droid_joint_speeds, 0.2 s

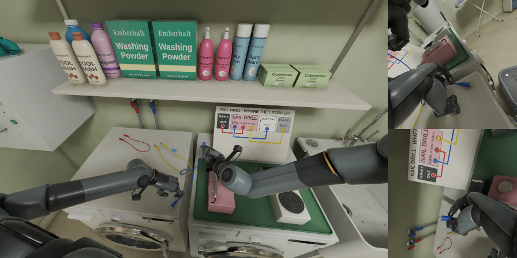R joints 93 35 -126 106 -18 -44 -92, 548 117 215, 43 90 -3, 57 -30 -76, 0, tips 19 41 122, 25 63 123, 6 44 75, -13 40 67. L joints -3 69 -35 122 76 -39 -39, 385 219 29, 0 -4 -100, -37 93 -4, 14, tips 17 -25 107, 26 -68 109, 6 -43 75, -13 -40 67. Torso joints 791. Base. Camera 130 26 703, 71 23 -66, 31 -95 0

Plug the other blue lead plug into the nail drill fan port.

[-0.01, 0.00, 0.00, -0.01, 0.00, 0.01, 0.00, 1.00, 0.000, 0.000, 0.000, 0.000, 0.000, 0.000, 0.000, 0.000, 0.000, 0.000, 0.000, 0.000, 0.28, -0.05, -0.13, -0.08, 0.33, -0.31, -0.55, 0.85, 0.000, 0.000, 0.000, 0.000, 0.000, 0.000, 0.000, 0.000, 0.000, 0.000, 0.000, 0.000, 0.000, 0.000, 0.000, 0.00]
